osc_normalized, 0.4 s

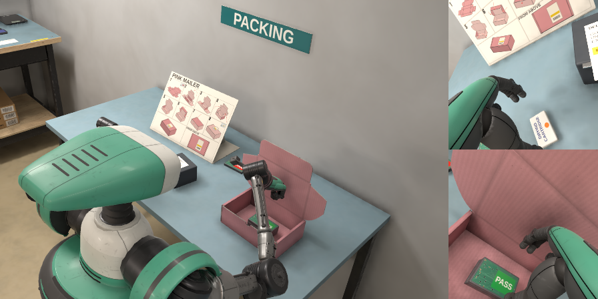R 611 -7 986, 2 0 -100, 100 0 2, 72, tips 15 3 124, 24 90 125, 6 90 125, -10 40 66, -22 39 59. L 477 598 925, 3 -1 -100, -94 -35 -3, 80, tips 15 1 124, 24 -94 125, 6 -95 125, -10 -40 66, -22 -39 60. Base. Camera -340 -645 1911, 63 56 -54, 70 -72 6

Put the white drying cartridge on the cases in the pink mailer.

[0.000, 0.000, 0.000, 0.000, 0.000, 0.000, -0.50, 0.000, 0.000, 0.000, 0.000, 0.000, 0.000, 0.000, 0.000, 0.000, 0.000, 0.000, 0.000, 0.000, 0.000, 0.000, -0.002, 0.010, -0.299, -0.002, 0.003, 0.023, -0.66, 0.000, 0.000, 0.000, 0.000, 0.000, 0.000, 0.000, 0.000, 0.000, 0.000, 0.000, 0.000, 0.000, 0.000, 0.000, 0.000, 0.000, 0.000]
